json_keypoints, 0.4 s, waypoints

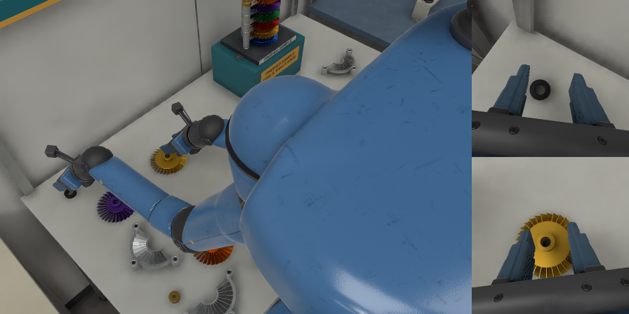R 632 163 73, 65 28 -70, 40 -92 0, 43. L 683 467 69, 59 39 -71, 55 -83 0, 51. Base. Camera -139 421 1004, 53 -33 -78, -54 -84 -1
{"right": {"points": [553.5, 129.2, 158.0, 619.0, 192.0, 73.5, 644.2, 134.4, 73.5]}, "left": {"points": [612.8, 420.5, 153.5, 703.2, 437.7, 68.6, 663.7, 497.1, 68.6]}, "base": [0.0, 0.0, 0.000]}

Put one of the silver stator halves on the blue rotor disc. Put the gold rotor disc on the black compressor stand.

{"right": {"points": [559.5, 145.6, 126.3, 625.2, 208.3, 41.8, 650.0, 150.6, 41.7]}, "left": {"points": [610.4, 428.6, 115.7, 700.7, 445.6, 30.7, 661.3, 505.1, 30.7]}}
